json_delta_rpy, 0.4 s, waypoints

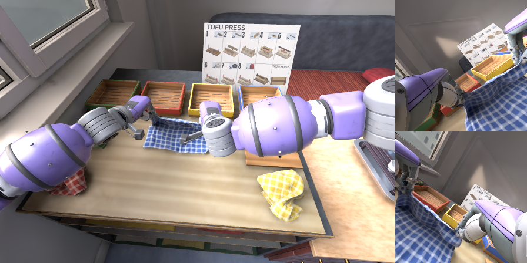R 582 -22 106, 41 6 -91, 91 1 41, 0, tips 15 42 124, 22 50 125, 4 47 125, -13 47 122. L 605 161 105, 38 -16 -91, -89 20 -41, 0, tips 14 -49 123, 23 -52 126, 6 -52 126, -13 -47 122. Base. Head 0 50. Camera 172 0 539, 64 0 -77, 0 -100 0

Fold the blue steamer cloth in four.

{"right": {"position": {"x": -31.2, "y": 4.8, "z": -18.8}, "rotation": {"roll": -1.8, "pitch": -6.9, "yaw": -2.6}, "thumb": {"thumb_x": 6.3, "thumb_y": 39.5, "thumb_z": -24.5}, "index": {"index_x": -4.2, "index_y": -26.0, "index_z": -14.1}, "middle": {"middle_x": 1.8, "middle_y": -13.3, "middle_z": -8.3}, "ring": {"ring_x": 0.0, "ring_y": -0.1, "ring_z": 0.0}}, "left": {"position": {"x": -25.9, "y": 6.0, "z": -19.4}, "rotation": {"roll": 0.3, "pitch": -7.2, "yaw": 0.4}, "thumb": {"thumb_x": 6.7, "thumb_y": -36.1, "thumb_z": -23.4}, "index": {"index_x": -4.9, "index_y": 27.9, "index_z": -15.3}, "middle": {"middle_x": -1.0, "middle_y": 14.5, "middle_z": -8.0}, "ring": {"ring_x": 0.0, "ring_y": -0.2, "ring_z": 0.0}}, "head": {"pan": -0.1, "tilt": 0.0}}
